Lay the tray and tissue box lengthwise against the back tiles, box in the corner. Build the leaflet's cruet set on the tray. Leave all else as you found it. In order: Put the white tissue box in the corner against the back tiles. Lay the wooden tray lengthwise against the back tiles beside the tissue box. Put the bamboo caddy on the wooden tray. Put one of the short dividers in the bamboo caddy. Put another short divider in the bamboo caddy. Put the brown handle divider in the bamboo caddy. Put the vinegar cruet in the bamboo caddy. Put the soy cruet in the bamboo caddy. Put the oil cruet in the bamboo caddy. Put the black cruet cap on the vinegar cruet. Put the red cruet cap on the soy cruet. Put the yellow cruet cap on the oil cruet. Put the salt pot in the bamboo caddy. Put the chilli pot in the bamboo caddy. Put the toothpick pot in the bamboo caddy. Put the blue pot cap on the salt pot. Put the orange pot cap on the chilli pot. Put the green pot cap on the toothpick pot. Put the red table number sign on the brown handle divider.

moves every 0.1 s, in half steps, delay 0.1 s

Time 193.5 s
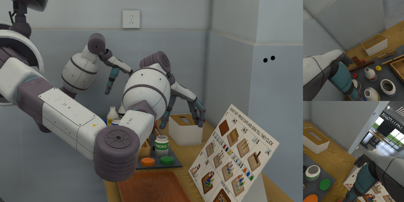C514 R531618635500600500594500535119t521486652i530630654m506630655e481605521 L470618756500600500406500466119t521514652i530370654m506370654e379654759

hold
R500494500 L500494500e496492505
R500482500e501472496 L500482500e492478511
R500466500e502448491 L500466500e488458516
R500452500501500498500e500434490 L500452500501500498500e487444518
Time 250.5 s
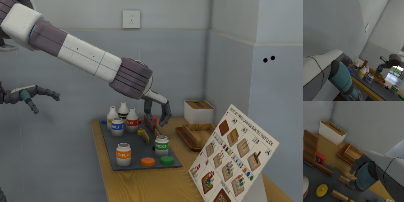C514 R512644720505600501598495520018t521538654i533577655m509577654e486571600 L383632744584538462450529418119t521514652i530370654m506370654e219610701

R498514500t501503500i500497500m500499501
R500532500t501506500i500494500m500496501
R500544500500498502500t500506500m500495500
R502544502t500506500i500494500m500494500
R500540502t500505500i500494500m500494500
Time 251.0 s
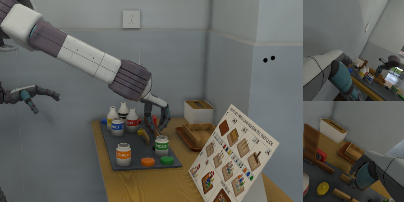C514 R511649720505600501598495520010t522543654i533573655m509574655e486573600 L383632744584538462450529418119t521514652i530370654m506370654e219610701

R498536500t500505500i500494500m500495500
R500520500t500501499i500499499m500494499
Rt500504499i500497499m500498499
Rt501508497i499495498m499497498
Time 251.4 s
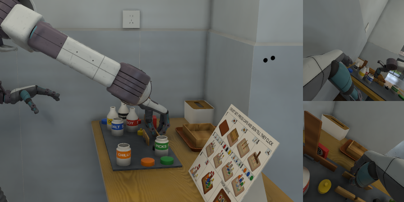C514 R512656721504600501598495521003t521546654i534569656m510569655e484576601 L383632744584538462451529418119t521514652i530370654m506370654e219610701

Rt501513496i499493498m499496497
hold
hold
Rt501511497
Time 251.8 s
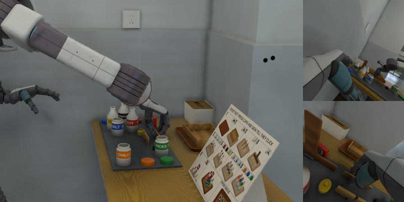C514 R512656721504600501598495521001t521547653i534569655m509569654e484576601 L383632744584538462451529418119t521514652i530370654m506370654e219610701

R500498500
R500482500e506486499
R502462500
R510440504500496500500
R520436503500492502500
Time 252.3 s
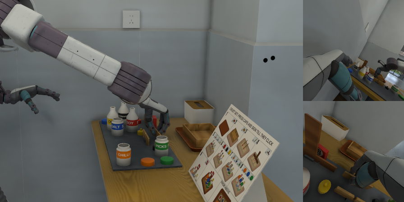C514 R511654721504600501598495521001t521547653i534569655m509570654e485574601 L383632744584538462450529418119t521514652i530370654m506370654e219610701

R527454507500480500500
R531478507500466500500
R535496508500458500500
R543496509500458500500e506468479
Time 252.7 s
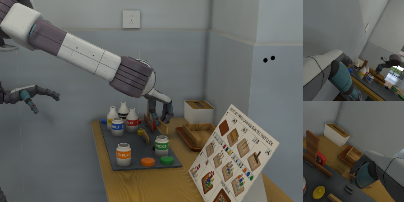C514 R516644722504600502594495533001t521547653i534569655m509570654e487569598 L383632744584538462451529418119t521514652i530370654m506370654e219610701

R545498509500458500500
R547496510502458500500
R545498511502458500500
R545498511502458500500
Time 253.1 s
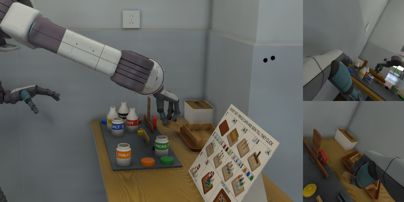C514 R523643724504600502583496556001t521547653i534569655m509570654e488563595 L383632744584538463451529418119t521514652i530370654m506370654e219610701

R545500509500456500500
R547498510502456500500t502511496i498493497
R547498512502458500500
R547496512502458502500
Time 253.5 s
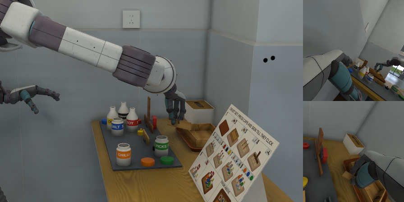C514 R532643726503600503563496578001t521547653i534569655m509570654e489559596 L383632744584538463451529418119t521514652i530370654m506370654e219610701

R547496512500458500500
R547496512500458500500
R545498511500458500500
R545496511502458500500
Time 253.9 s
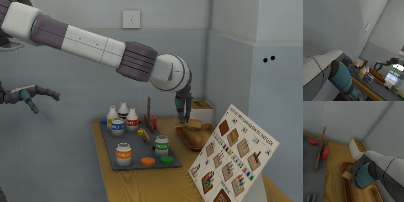C514 R542642729502600504535496594001t521547653i534568655m509570654e491557601 L383632744584538463451529418119t521514652i530370654m506370654e219610701

R544496513502458500500
R545498511500458500500e505520566
R545498511500458500500e506518576
R542496513500458500500e503514582
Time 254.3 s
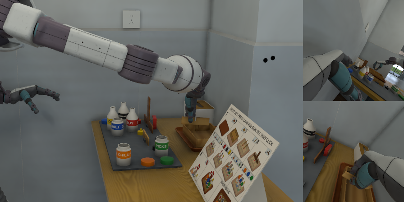C514 R551641731500600505507495600001t521547653i534568655m509570654e492561612 L383632743584538463451529418119t521514652i530370654m506370654e219610701

R535496512500464500500
R527498508500472498500
R518506503
R506516499498494500500
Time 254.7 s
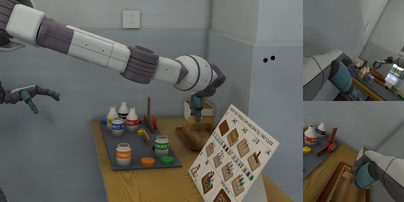C514 R558641733499600506482494598001t521547653i534568655m509570654e492563627 L383632744584538463451529418119t521514652i530370654m506370654e219610701

R500518500
R500512500
hold
hold
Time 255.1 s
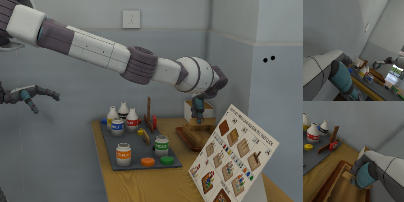C514 R559644733499600505479495598001t521547653i534568655m509570654e492565631 L383632744584538463451529418119t521514652i530370654m506370654e219610701

R500500500t503511497
hold
hold
R498506502499502496500
R498508502497504493500
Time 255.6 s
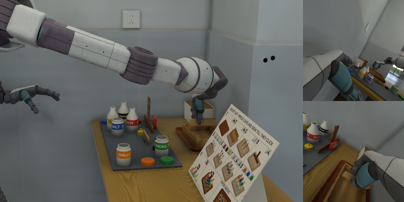C514 R559644733499600505479495598001t521547653i534568655m509570654e492565631 L383632744584538462451529418119t521514652i530370654m506370654e219610701

R498510500495504493500
R498508500495504493500
R496512499497502491500
R494514499500502490500
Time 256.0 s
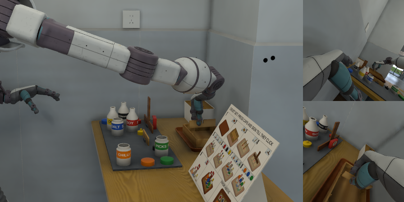C514 R559646734504600502482499598001t521547653i534568655m509570654e492565629 L383632744584538462451529418119t521514652i530370654m506370654e219610701

R492510497501500492500
R490504498
R492502497
R494502499500500502500
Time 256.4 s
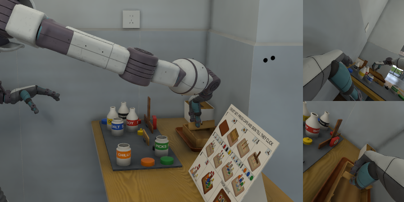C514 R558648733509600502482499598001t521547653i534568655m509570654e492565625 L383632743584538462450529418119t521514652i530370654m506370654e219610701

R500506500499500508500
R504508501498500512500
R508512503498500514500
R508514503498500512500
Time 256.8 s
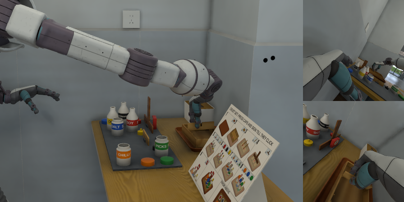C514 R557648733504600502482499598001t521547653i534568655m509570654e491566627 L383632743584538463451529418119t521514652i530370654m506370654e219610701

R506524503499500508500
R504530501
R504528501
R504520501
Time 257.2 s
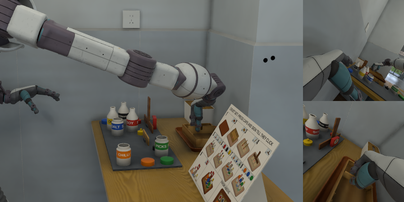C514 R558653733498600501482499598001t521547653i534568655m509570654e490568634 L383632744584538463451529418119t521514652i530370654m506370654e219610701

R504512501
R504510499
R502504500
hold
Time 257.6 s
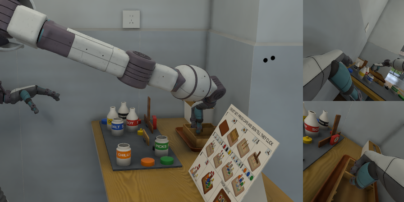C514 R559656733498600501482499598001t521547653i534568655m509569654e490570636 L383632744584538463451529418119t521514652i530370654m506370654e219610701

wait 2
R500502500t502507498i499495499m500497499
R500500500t500502500i500499500m500499500
Rt500499500i500501500m500501500
R500500500
Rt500499500i500501500m500501500
R500494500i500501500m500501500e504490501
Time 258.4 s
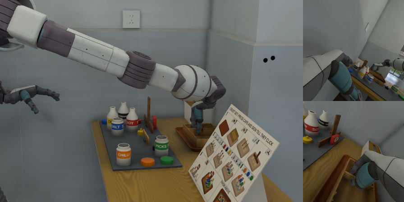C514 R559656733498600501482499598004t521545654i534570655m509571654e490570636 L383632744584538462450529418119t521514652i530370654m506370654e219610701

R500474500t500496500i500504500m500504500
R500448500500502500500t500492500i500508500m500508500
R488438496500508500500m500507500
R475442494500514500500t500496500i500505500m500504500
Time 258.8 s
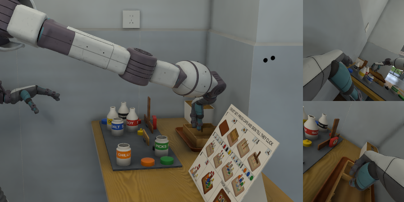C514 R559649733499600500483499599015t521540654i534575655m509576654e491567634 L383632744584538462451529418119t521514652i530370654m506370654e219610701

R461464488500526500500
R454486486500536500500e505472410
R448502485500540500500
R445502487502540498500
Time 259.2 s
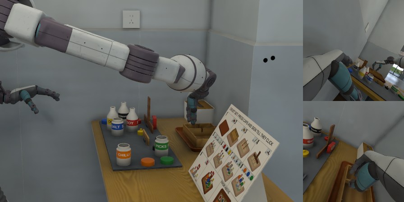C514 R553643731499600500499500600020t521538654i534578655m509578654e492561618 L383632743584538462450529418119t521514652i530370654m506370654e219610701

R442504484502540498500
R442504484502542500500
R444502485502542500500
R443502487502542500500
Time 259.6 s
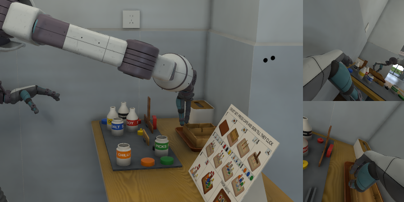C514 R542643729501600501527499596020t521538654i534578655m509578654e492556604 L383632744584538462450529418119t521514652i530370654m506370654e219610701

R443502487502540498500
R443502487502540498500
R443502487500542500500
R445502487500542500500
